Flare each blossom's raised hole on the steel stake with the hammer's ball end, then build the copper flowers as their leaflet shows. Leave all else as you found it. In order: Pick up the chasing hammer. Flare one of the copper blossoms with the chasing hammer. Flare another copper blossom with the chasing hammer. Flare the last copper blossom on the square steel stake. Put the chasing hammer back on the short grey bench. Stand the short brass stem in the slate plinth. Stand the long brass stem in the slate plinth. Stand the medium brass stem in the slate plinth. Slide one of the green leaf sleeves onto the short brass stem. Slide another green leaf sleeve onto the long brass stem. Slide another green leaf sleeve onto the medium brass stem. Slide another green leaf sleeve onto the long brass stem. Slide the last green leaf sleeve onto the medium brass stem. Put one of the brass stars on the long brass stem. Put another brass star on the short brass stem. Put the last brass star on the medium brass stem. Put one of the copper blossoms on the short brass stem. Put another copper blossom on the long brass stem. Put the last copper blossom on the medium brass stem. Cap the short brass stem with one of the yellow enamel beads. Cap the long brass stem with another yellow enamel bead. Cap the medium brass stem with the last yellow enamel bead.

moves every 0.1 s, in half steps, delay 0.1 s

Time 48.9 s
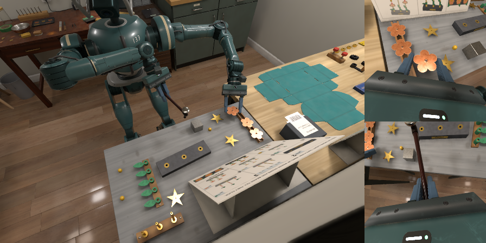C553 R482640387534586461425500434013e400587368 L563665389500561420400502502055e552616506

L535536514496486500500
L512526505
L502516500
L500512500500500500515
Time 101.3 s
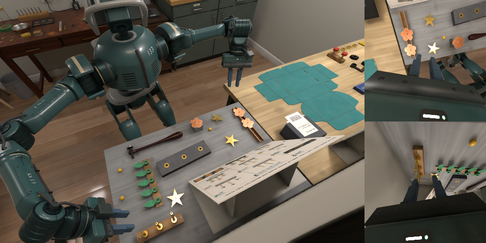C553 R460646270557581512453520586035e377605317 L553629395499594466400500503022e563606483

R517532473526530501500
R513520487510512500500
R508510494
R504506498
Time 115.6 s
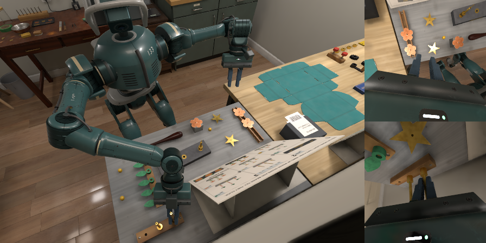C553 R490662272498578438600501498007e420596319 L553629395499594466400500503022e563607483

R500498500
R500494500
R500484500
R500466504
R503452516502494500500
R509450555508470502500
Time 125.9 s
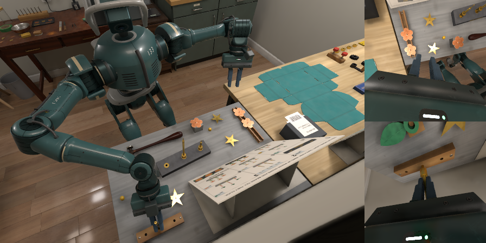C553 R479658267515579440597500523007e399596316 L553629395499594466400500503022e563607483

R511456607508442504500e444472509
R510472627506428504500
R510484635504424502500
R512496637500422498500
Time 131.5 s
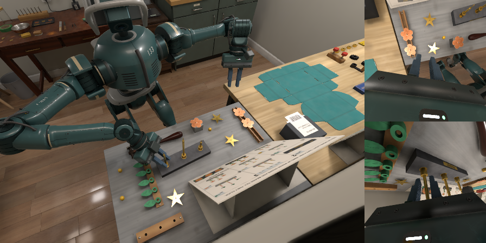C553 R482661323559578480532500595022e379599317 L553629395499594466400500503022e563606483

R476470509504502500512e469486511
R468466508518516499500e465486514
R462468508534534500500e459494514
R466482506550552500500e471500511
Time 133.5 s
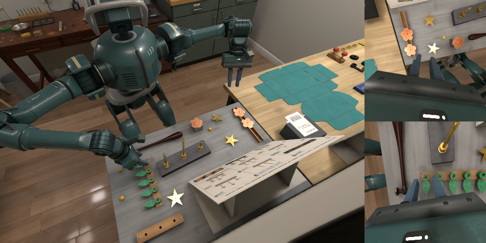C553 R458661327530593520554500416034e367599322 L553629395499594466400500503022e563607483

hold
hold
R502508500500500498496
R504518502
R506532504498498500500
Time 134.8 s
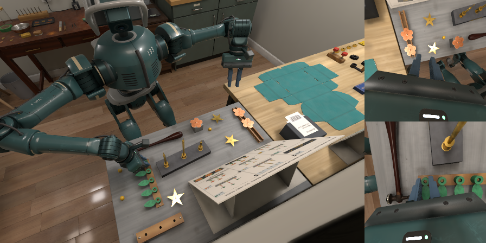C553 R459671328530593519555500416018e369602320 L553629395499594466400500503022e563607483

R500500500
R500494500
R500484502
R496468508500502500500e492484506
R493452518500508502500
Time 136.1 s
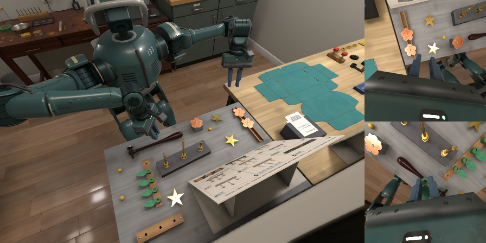C553 R475644345518598495466501406018e395574324 L553629395499594466400500503022e563606483

R595474514490592500500e625448564
R598480509488592495500e621464572
R600492499484592491500
R599504487483588487500
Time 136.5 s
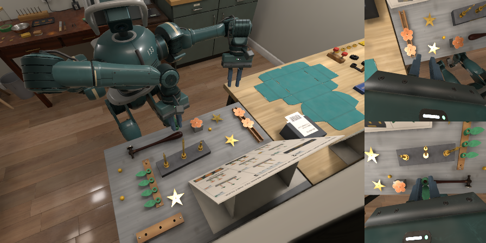C553 R495638348507597478413495451018e423562338 L553629395499594466400500503022e563606483

R587520472485566487500
R572532463488542491500
R543532472494522496500
R517526487
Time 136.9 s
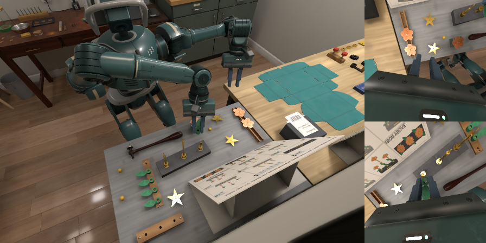C553 R516642343499593464400500503018e446568350 L553629395499594466400500503022e563606483

R502516494
R498508498
R500506498
hold
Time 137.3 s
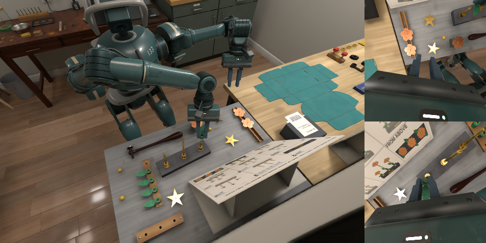C553 R517645342499593464400500504018e447569350 L553629395499594466400500503022e563607483

hold
hold
R498510498
R496522494
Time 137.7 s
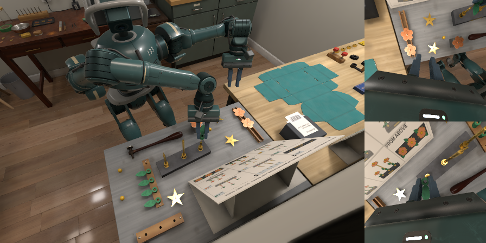C553 R517647341499593464400500503018e447570350 L553629395499594466400500503022e563607483

R498526494
R500524498
R500526500
R500530500
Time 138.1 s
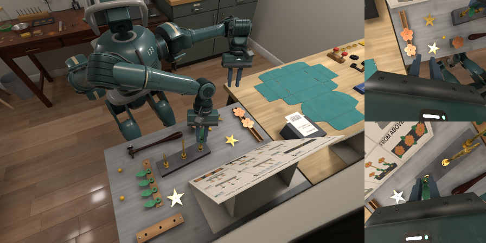C553 R517652341499593464400500504018e448571349 L553629395499594466400500503022e563607483

R500538500
R500542500e507528484
R500536498e505528482
R500524498
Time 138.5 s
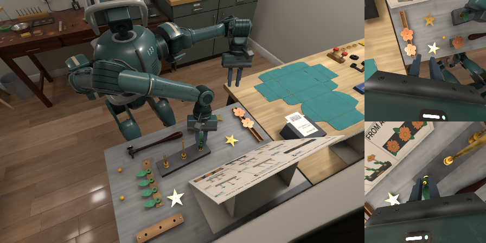C553 R517661341499593464400500503017e450577346 L553629395499594466400500503022e563606483

R500512498
R500508498498500500513
hold
hold
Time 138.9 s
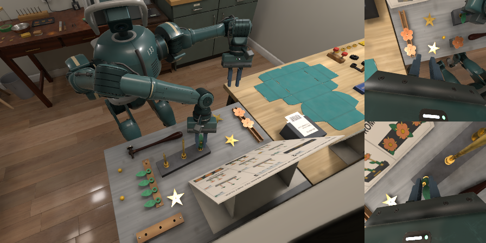C553 R516663340499593463400500503028e451578346 L553629395499594466400500503022e563606483

hold
hold
R500494502
R500486506
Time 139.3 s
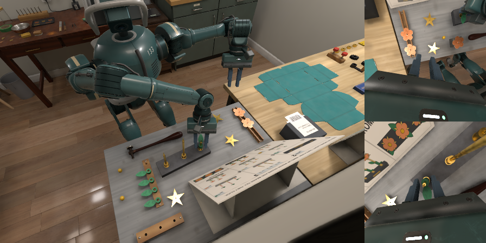C553 R517663341499593463400500503030e451578346 L553629395499594466400500503022e563606483

R499472512
R497458518502500500504
R479444529504492500500
R454438538506478502500
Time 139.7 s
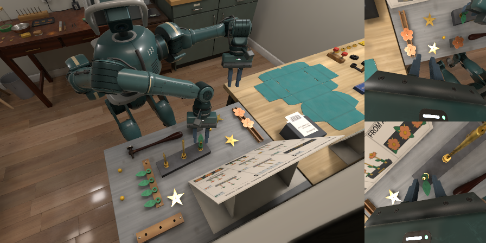C553 R515654345500594465400500501034e447572347 L553629395499594466400500503022e563606483

R425446525510450504500
R404464502514424507500
R395480477514412505500
R396492461514408501500
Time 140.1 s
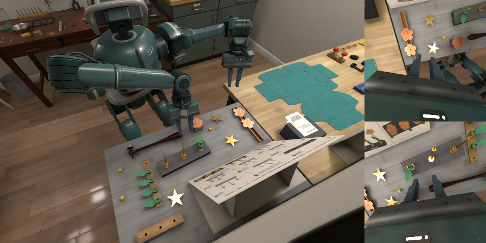C553 R498645347510596474408499460034e431566339 L553629395499594465400500503022e563606483

R402502449510408496500
R409512440506408494500e342564447
R419518436500412490500e354584461
R427522435499416486500e367612472
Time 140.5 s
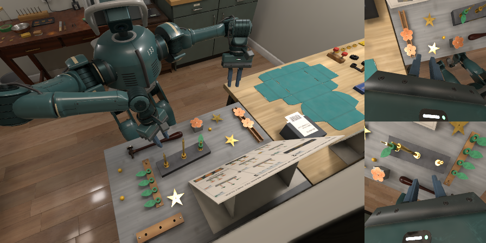C553 R476646334527596495463506407034e388581321 L553629395499594465400500503022e563606483

R437528429497420484500e390608489
R449532426493424482500
R465536428491432482500
R483544427493444484500
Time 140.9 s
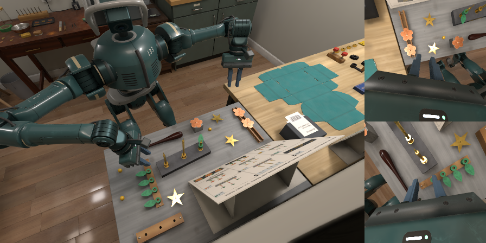C553 R464653318538592511519504402034e368600321 L553629395499594465400500503022e563607483

R499544436495460488500
R508532458496480494500
R511518480496494498500
R508508492498498498500
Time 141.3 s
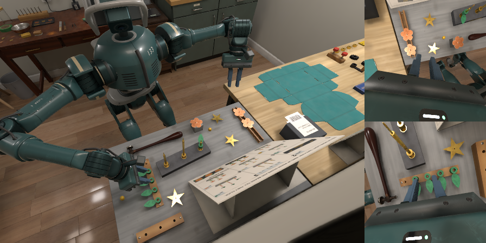C553 R465660309541590517537500407034e369604320 L553629395499594466400500503022e563607483

hold
hold
hold
R502508500500500502496
R504518500
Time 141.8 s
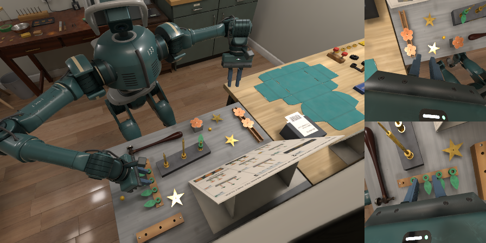C553 R465662308541590516538500408033e371604319 L553629395499594466400500503022e563607483

R508534502500498500500
R510542502500496500500
R508534502
R504520500
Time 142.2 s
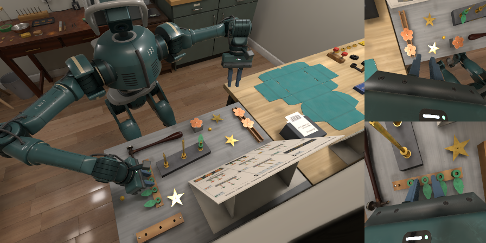C553 R467669309540590517540500408030e373607318 L553629395499594466400500503022e563607483

R502510500
R502506500500500500480
R500504500
hold
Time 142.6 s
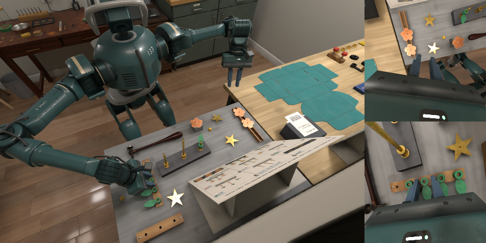C553 R468671309540590517540500408019e374607318 L553629395499594466400500503022e563607483

hold
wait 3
R500494500
R500484500
R502464500e500478502
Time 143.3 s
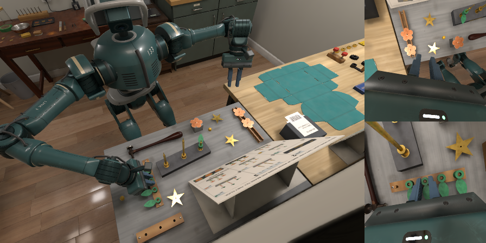C553 R467670309540590517540500408017e373607318 L553629395499594466400500503022e563607483

R504444502500506502500e502472502
R517418513500522504500e508464502
R531398523500540506500
R544394534500552506500
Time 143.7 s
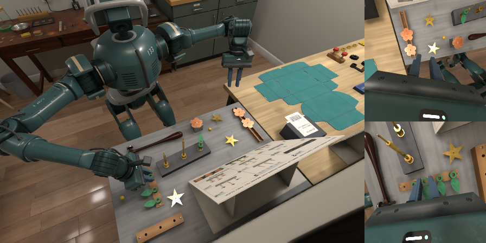C553 R470655311540591512528500404017e375598319 L553629395499594466400500503022e563607483

R552400538500558504500
R558408545500562502500
R564412549500562500500e571418515
R572420553498562496500e583414526
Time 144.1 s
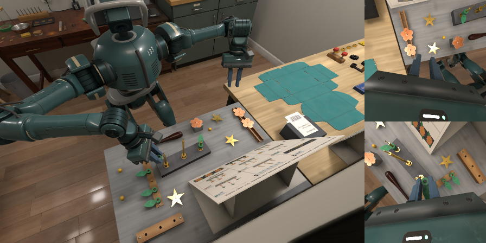C553 R482634319539592493484499401017e388583321 L553629395499594466400500503022e563606483

R573434555498558494500
R566468551500544494500
R552502540500528494500
R531520521500514496500
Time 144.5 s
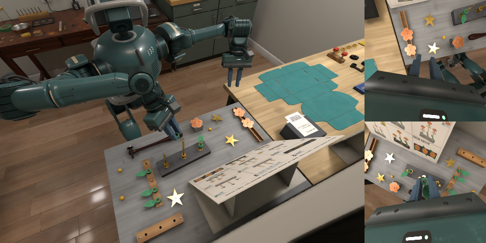C553 R497623331536590477449499414017e405571326 L553629395499594466400500503022e563607483

R510522506
R500516502
R500508500500500500500
R500504500
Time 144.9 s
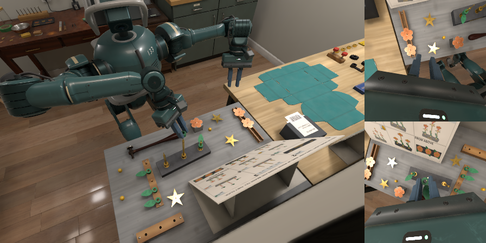C553 R500626333537590476446500416017e407571326 L553629395499594466400500503022e563606483

R500504500
hold
hold
hold
